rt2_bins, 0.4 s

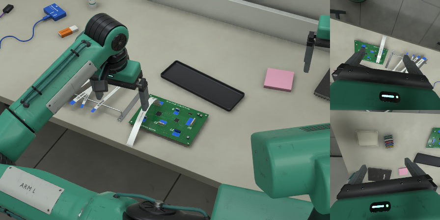R 578 -4 290, 0 0 -100, 0 100 0, 110. L 508 464 155, 7 -5 -100, 11 99 -4, 110. Camera -348 89 1085, 66 21 -72, 27 -96 -3

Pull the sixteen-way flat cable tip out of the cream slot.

0 128 128 128 128 128 128 0 139 122 126 133 127 123 0
